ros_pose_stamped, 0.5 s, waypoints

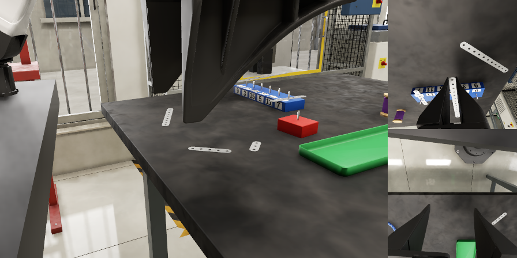R 279 -238 136, 0 2 -100, 0 100 2, 75. L 496 164 52, 39 5 -92, -9 100 1, 12. Camera 216 -453 186, 32 89 -34, 94 -34 -2
right_pose: {position: {x: 0.2787, y: -0.2384, z: 0.1362}, orientation: {x: -0.002, y: 1.000, z: 0.009, w: 0.000}}
right_gripper: {position: 0.0750}
left_pose: {position: {x: 0.4961, y: 0.1635, z: 0.0525}, orientation: {x: -0.045, y: 0.979, z: 0.014, w: 0.200}}
left_gripper: {position: 0.0116}

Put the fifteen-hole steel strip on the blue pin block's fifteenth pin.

right_pose: {position: {x: 0.2785, y: -0.2383, z: 0.1361}, orientation: {x: -0.002, y: 1.000, z: 0.009, w: 0.000}}
left_pose: {position: {x: 0.5106, y: 0.1600, z: 0.0444}, orientation: {x: -0.042, y: 0.979, z: 0.015, w: 0.201}}
left_gripper: {position: 0.0067}
